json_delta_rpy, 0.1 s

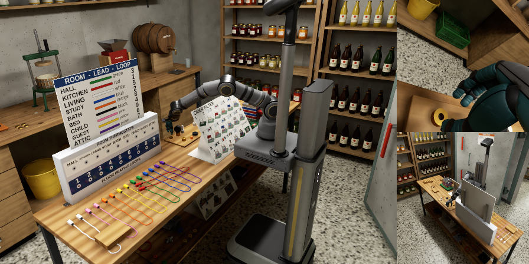R 608 192 54, 0 0 -100, 87 -49 0, 27, tips 13 19 105, 20 60 105, 5 59 105. Base. Camera -506 1358 823, 55 -71 -44, -80 -60 -4

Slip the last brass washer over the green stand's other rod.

{"arm": {"position": {"x": -0.1, "y": -0.2, "z": -2.4}}}
